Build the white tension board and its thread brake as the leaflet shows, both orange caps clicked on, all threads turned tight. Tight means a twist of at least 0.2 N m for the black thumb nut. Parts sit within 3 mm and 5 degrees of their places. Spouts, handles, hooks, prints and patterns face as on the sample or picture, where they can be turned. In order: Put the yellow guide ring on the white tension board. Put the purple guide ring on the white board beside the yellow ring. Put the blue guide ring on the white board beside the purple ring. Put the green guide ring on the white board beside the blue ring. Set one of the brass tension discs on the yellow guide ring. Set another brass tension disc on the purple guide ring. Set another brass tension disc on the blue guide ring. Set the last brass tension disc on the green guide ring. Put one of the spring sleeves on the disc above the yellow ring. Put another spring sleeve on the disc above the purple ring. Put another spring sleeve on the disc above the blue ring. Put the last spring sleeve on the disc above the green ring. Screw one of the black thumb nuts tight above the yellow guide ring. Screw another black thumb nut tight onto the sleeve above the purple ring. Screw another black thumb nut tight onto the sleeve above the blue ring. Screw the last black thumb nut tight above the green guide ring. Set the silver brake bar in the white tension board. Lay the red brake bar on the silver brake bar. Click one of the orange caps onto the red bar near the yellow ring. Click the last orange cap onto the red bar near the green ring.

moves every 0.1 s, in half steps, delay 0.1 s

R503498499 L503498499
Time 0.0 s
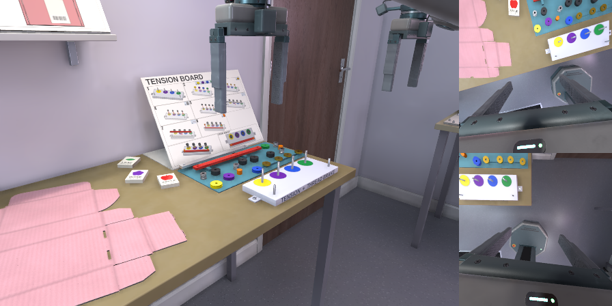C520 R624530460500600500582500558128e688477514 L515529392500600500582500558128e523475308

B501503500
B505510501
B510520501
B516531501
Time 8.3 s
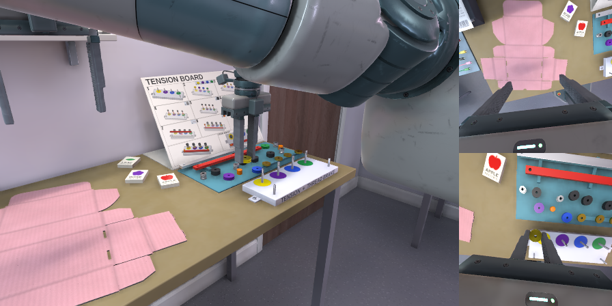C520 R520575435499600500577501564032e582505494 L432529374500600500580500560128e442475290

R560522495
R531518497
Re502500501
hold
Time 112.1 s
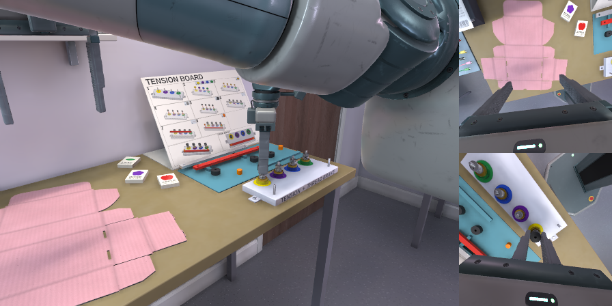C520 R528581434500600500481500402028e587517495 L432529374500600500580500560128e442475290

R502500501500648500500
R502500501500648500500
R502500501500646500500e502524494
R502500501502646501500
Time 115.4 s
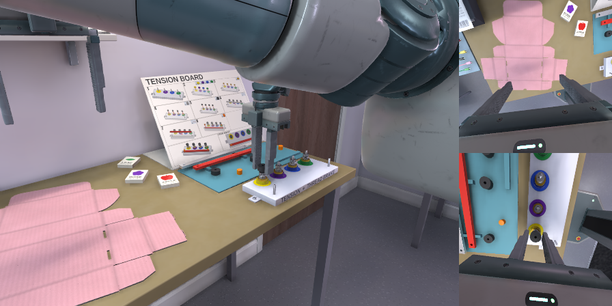C520 R528582434500600500571500430036e586513495 L432529374500600500580500560128e442475290

R502498501500352500500e496476500
R503498499500354500500
R502498501500354500500
R504498500500354500500
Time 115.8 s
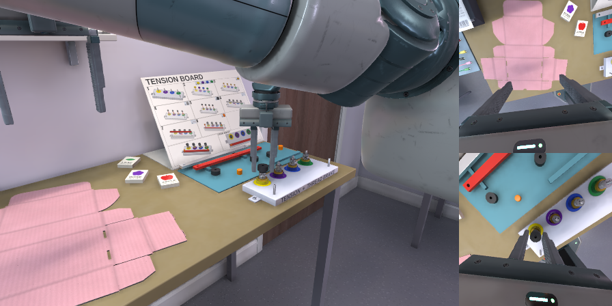C520 R527582434500600500600500506036e586509496 L432529374500600500580500560128e442475290

R503498499500354500500
R503498499500354500500
R502498501500352500500
R502498501500352500500e494478498
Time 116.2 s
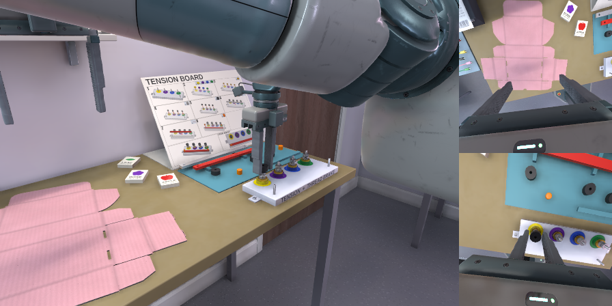C520 R528581434500600500563500578036e586506496 L432529374500600500580500560128e442475290

R503498499500352500500
R503498499502354501500
R503500499502354501500
R503498499500378500500
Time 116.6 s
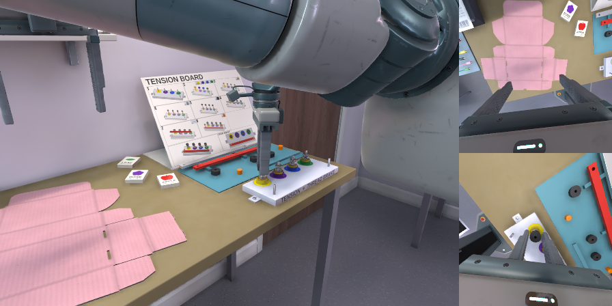C520 R528581434500600500474500597036e585502496 L432529374500600500580500560128e442475290

R502498501500422500500
hold
hold
R504500500500498500464
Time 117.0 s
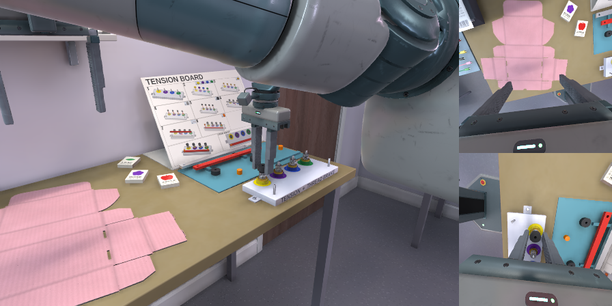C520 R527581434500600500435500576036e585501496 L432529374500600500580500560128e442475290

hold
hold
hold
R502500501500526500500
R502500501500570500500
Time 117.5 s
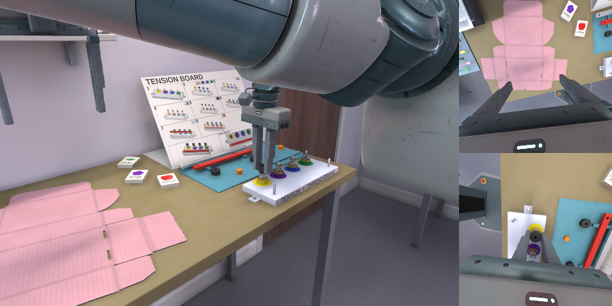C520 R528581434500600500435500576028e585501496 L432529374500600500580500560128e442475290

R502500501500612500500
R502500501500636500500e502514501
R503500499500644500500
R503500499500646500500
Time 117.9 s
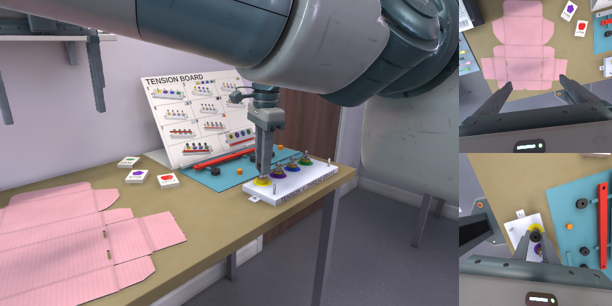C520 R527582434500600500489500599028e585504496 L432529374500600500580500560128e442475290

R503500499500648500500
R503500499500648500500
R503500499500648500500
R503500499500646500500e499518497
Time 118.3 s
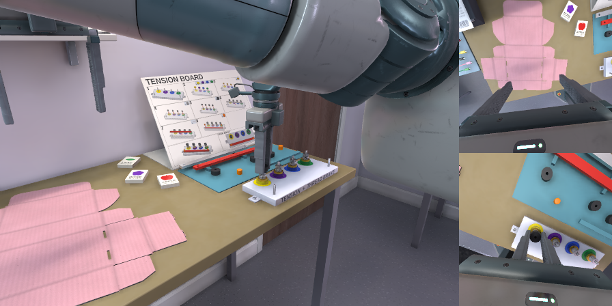C520 R528582435500600500567500575028e586507496 L432529374500600500580500560128e442475290

R503500499500646500500
R503500499500646500500
R503500499500648500500
R503500499500646500500
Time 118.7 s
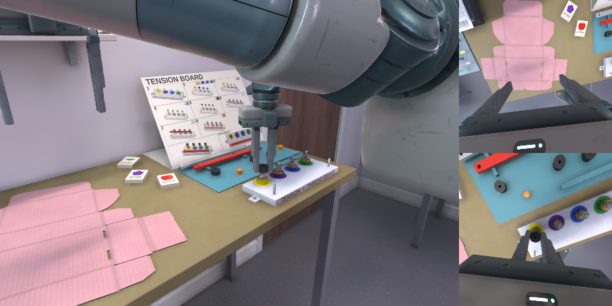C520 R528582435500600500599500511028e586509496 L432529374500600500580500560128e442475290

R503500499500646500500e501520498
R503500499500646500500
R503500499500648500500
R503500499500648500500
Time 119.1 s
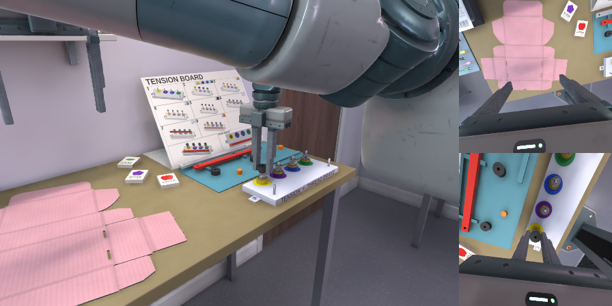C520 R528582435500600500575500434028e586512496 L432529374500600500580500560128e442475290

R503500499500648500500
R501500498500646500500
R500500500499646502500
R502500501499646502500
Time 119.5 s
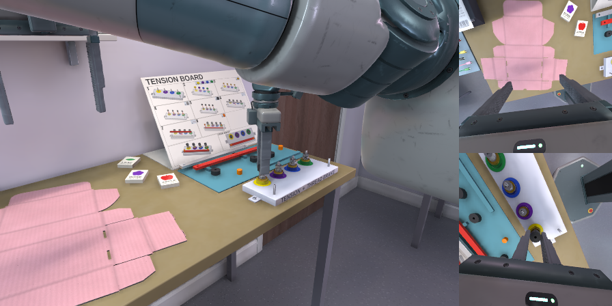C520 R528582434500600500491500400028e587518495 L432529374500600500580500560128e442475290

R502500501500648500500e500524494
R502500501500648500500
R502500501499648502500
R502500501500646500500
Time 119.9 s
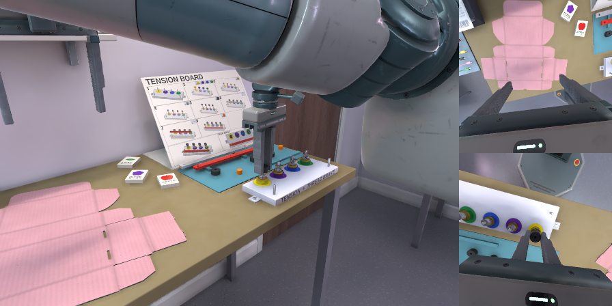C520 R528582434500600500420500440028e587522494 L432529374500600500580500560128e442475290

R502500501500646500500
R502500501502646501500
R502500501502622501500
R502500501502578501500
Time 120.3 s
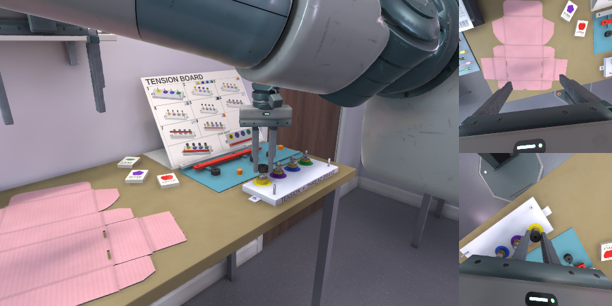C520 R528582434500600500400500509028e588526493 L432529374500600500580500560128e442475290

hold
hold
hold
hold
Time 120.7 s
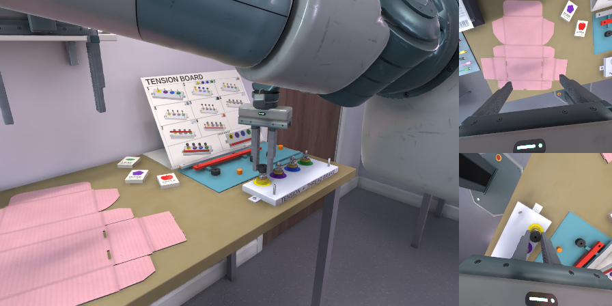C520 R528582434500600500409500542028e588528493 L432529374500600500580500560128e442475290

R502500501500500500510
R502500501500500500508
R502498501500492500500
R503496499500454500500
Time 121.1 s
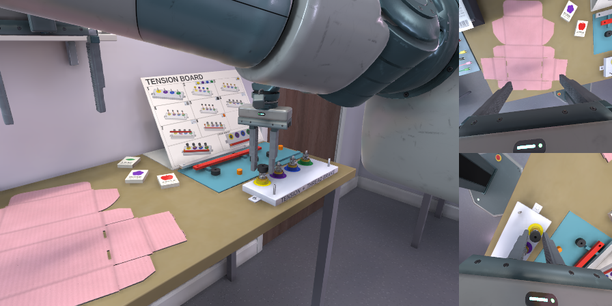C520 R527582435500600500409500542036e588528493 L432529374500600500580500560128e442475290

R503496499500408500500
R503498499500372500500e498466510
R504498500499358502500
R503500499499354502500
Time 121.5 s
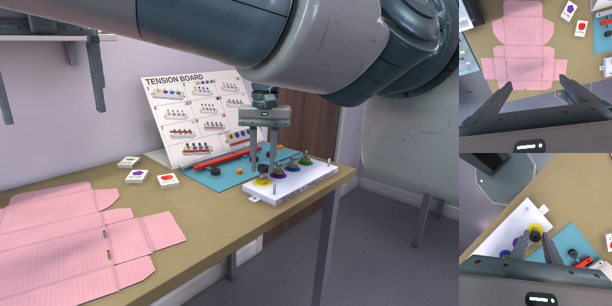C520 R528582434501600500400501493036e587524494 L432529374500600500580500560128e442475290

R503498499499354502500
R503498499500354500500
R502498501500354500500
R503498499500352500500
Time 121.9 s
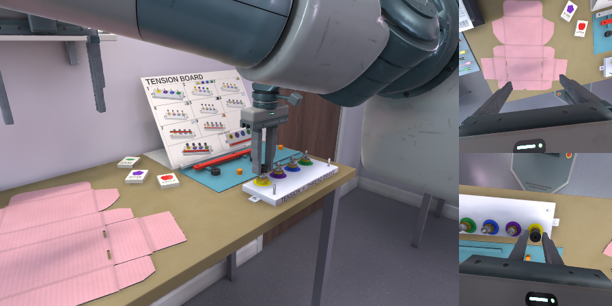C520 R528582434500600500438500422036e587519495 L432529374500600500580500560128e442475290

R502498501500352500500
R503498499500352500500
R503498499500354500500e498470506
R503498499500354500500
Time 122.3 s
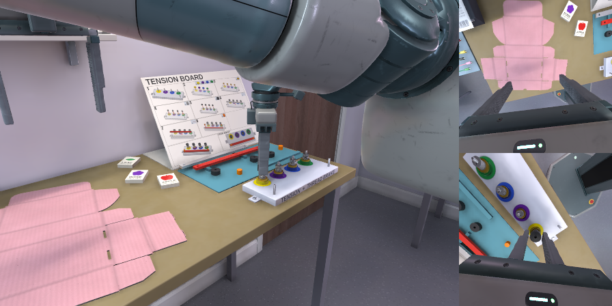C520 R528582434500600500506500400036e587516495 L432529374500600500580500560128e442475290

R503498499500354500500
R503498499500354500500
R502498501498354499500
R502498501498354499500
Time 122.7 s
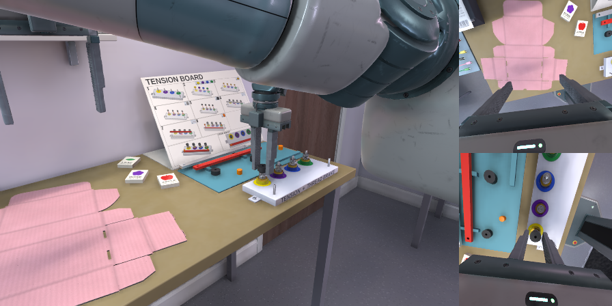C520 R528582434500600501584500446036e586511496 L432529374500600500580500560128e442475290

R502498501500352500500
R503498499500352500500
R504498500500352500500
R503498499500354500500e497478501
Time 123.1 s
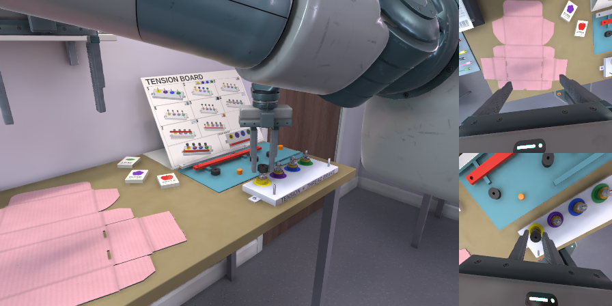C520 R527582435500600500599500516036e586509496 L432529374500600500580500560128e442475290

R503498499500354500500
R503498499500354500500
R503498499500354500500
R503500499500352500500
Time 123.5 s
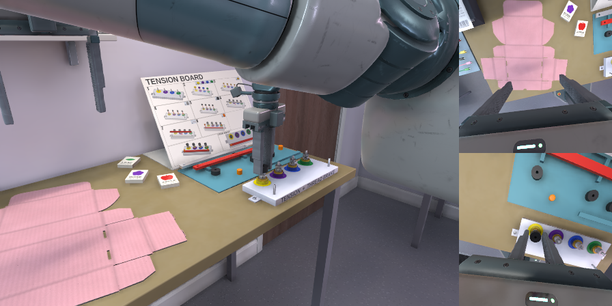C520 R528582434500600500554500584036e585505496 L432529374500600500580500560128e442475290

R502500501500352500500
R504498501500352500500
R502498501500362500500e496482499
R503498499500400500500
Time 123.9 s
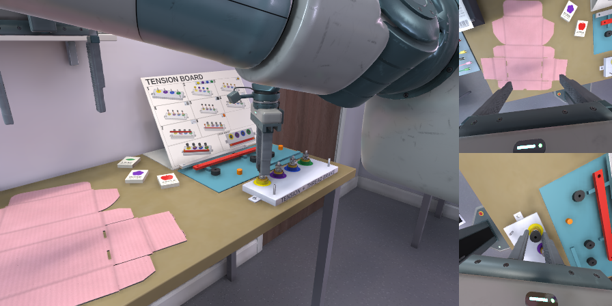C520 R528582434500600500464500593036e585502496 L432529374500600500580500560128e442475290

R503498499
R503498499500480500500
R502498501500496500464
hold
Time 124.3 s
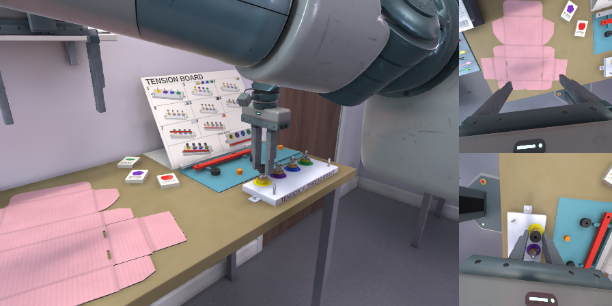C520 R528582434500600500435500576034e585501496 L432529374500600500580500560128e442475290

hold
hold
R502498501500508500500
R502498501500546500500
R502498501500590500500
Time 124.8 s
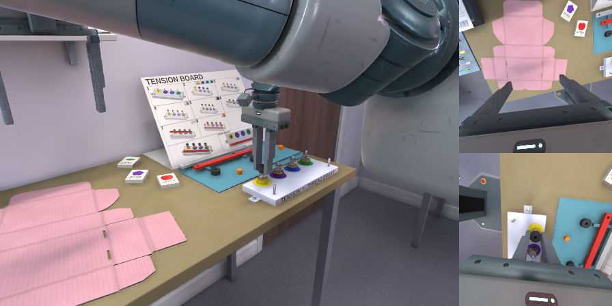C520 R528582434500600500437500577028e585501496 L432529374500600500580500560128e442475290

R502498501500626500500
R502498501500640500500
R503498499500646500500
R503498499500646500500e502512501
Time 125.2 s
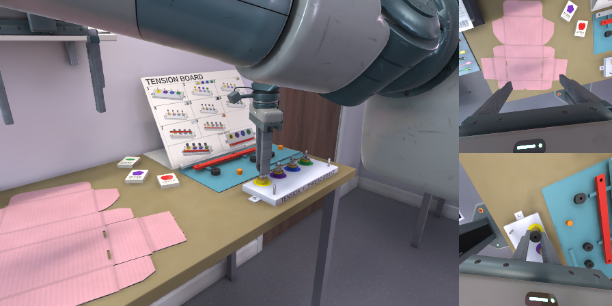C520 R528582434500600500499500600028e585504496 L432529374500600500580500560128e442475290

R503498499500646500500
R503498499500646500500
R503498499500646500500
R503498499500646500500
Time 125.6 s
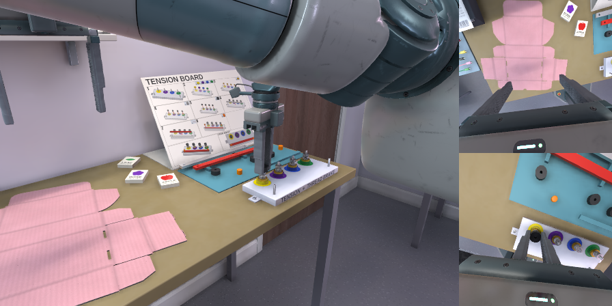C520 R528582435500600500566500575028e586506496 L432529374500600500580500560128e442475290

R503498499500646500500
R503498499500646500500
R503498499500646500500
R503498499500646500500
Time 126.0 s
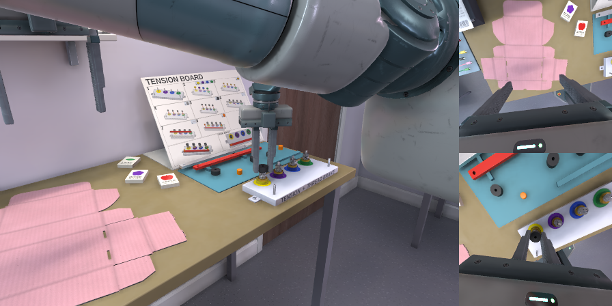C520 R528582435500600500600500502028e586509496 L432529374500600500580500560128e442475290

R503498499500646500500
R503498499500646500500e501518498
R503498499500646500500
R503498499500646500500
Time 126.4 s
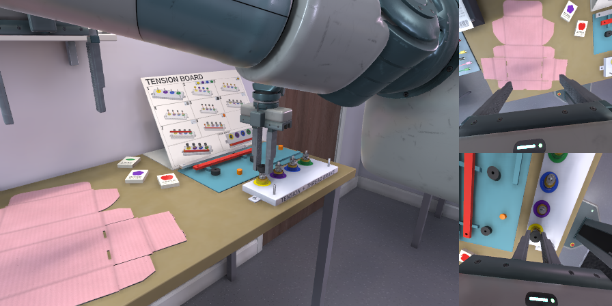C520 R528582434500600500561500421028e587514496 L432529374500600500580500560128e442475290

R503498499500646500500
R502498501500648500500
R502498501500648500500
R502498501500640500500
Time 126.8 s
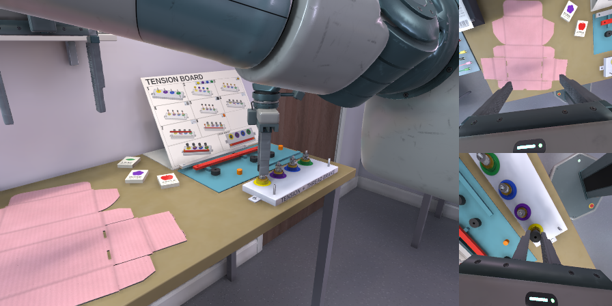C520 R528582434500600500493500400028e587517495 L432529374500600500580500560128e442475290

R502498501500600500500
hold
hold
hold
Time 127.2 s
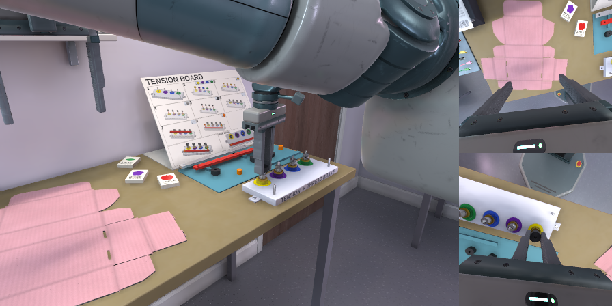C520 R528582434500600500435500424028e587521494 L432529374500600500580500560128e442475290

R502498501499502502500
hold
hold
hold
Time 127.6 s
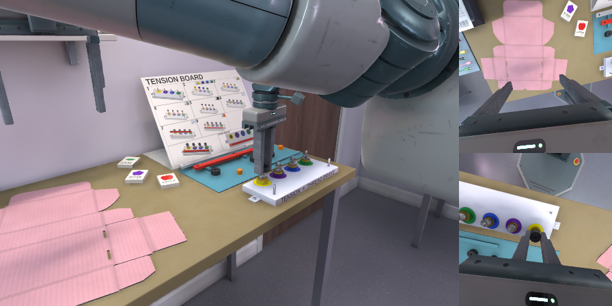C520 R528582434500600500433500426027e587521494 L432529374500600500580500560128e442475290

R502498501500544500500e500500500
R502500501500584500500
R502500501500584500500
hold
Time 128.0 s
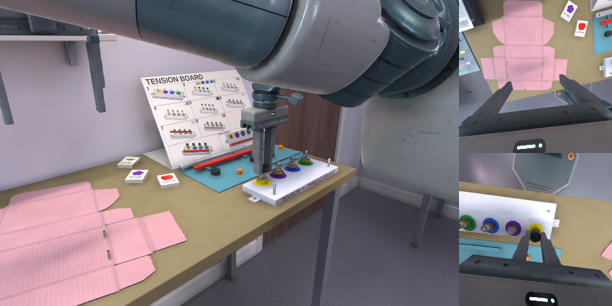C520 R528582435500600500416500446027e588522494 L432529374500600500580500560128e442475290

hold
hold
hold
hold
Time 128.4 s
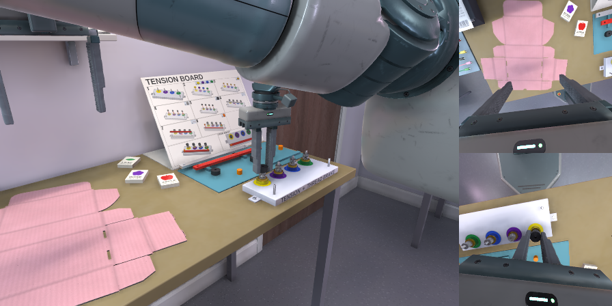C520 R528582435500600500409500458027e588522494 L432529374500600500580500560128e442475290

R503500499500540500500
R503500499500578500500
R503500499500610500500
R503500499500614500500
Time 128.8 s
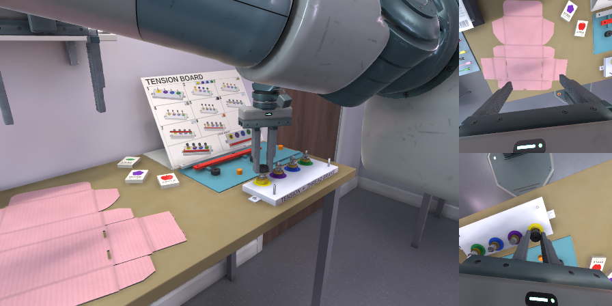C520 R528582435500600500401500490027e588524494 L432529374500600500580500560128e442475290

R503500499500586500500
hold
hold
hold
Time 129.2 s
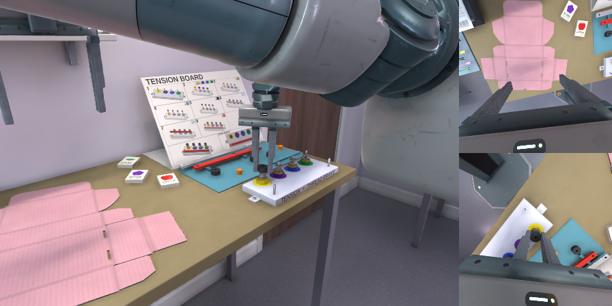C520 R528582434500600500403500525027e588527493 L432529374500600500580500560128e442475290

hold
R503500499500504500514
hold
hold
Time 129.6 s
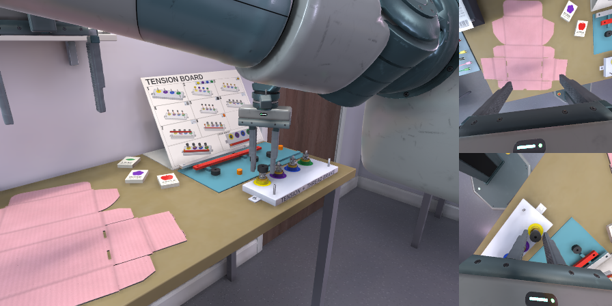C520 R528582434500600500403500526041e588527493 L432529374500600500580500560128e442475290

hold
hold
hold
R502490501500456500500
R499480502500410500500e493458508
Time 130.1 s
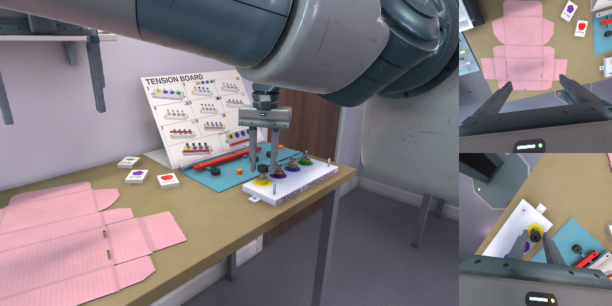C520 R528582434500600500403500523041e588527493 L432529374500600500580500560128e442475290

R491468507500374500500e488418515
R480458514500366500500e484406513
R462462526500368500500e483396511
R446470535499374502500e478414500
